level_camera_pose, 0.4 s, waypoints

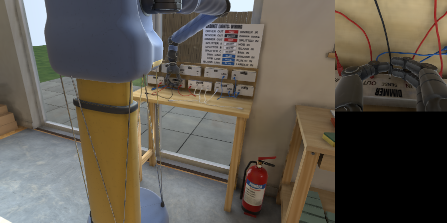R 55 478 1789, 5 99 9, -92 1 38, 2, tips 0 -14 159, 15 8 161, -15 12 161. Camera 1377, 1 37 93, 100 -1 0
R514620697505599509408501538002t500500500i500500500m500500500

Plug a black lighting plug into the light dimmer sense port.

R514620698505599510408501540000t500517489i500487491m500484491
